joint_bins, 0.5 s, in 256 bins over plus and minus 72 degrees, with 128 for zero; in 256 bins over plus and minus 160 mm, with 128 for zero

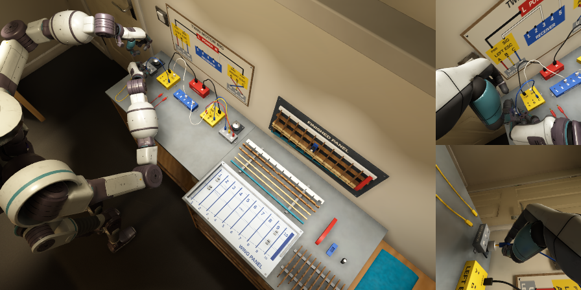R joints 62 6 -48 95 29 -44 -46, 783 247 112, 76 19 -62, -3 96 27, 0, tips 22 44 153, 25 71 155, 9 56 79. L joints 106 52 -72 108 60 -80 52, 773 209 284, 0 0 -100, -100 4 0, 7, tips 24 -38 134, 27 -78 136, 9 -55 93. Torso joints 470. Base. Camera 286 -821 1421, 30 31 -90, 70 -71 -1

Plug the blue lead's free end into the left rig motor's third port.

137 119 124 105 129 132 123 0 128 128 128 128 128 128 128 128 128 128 146 134 129 157 143 79 16 128 128 128 128 128 128 128 128 128 128 128 128 128
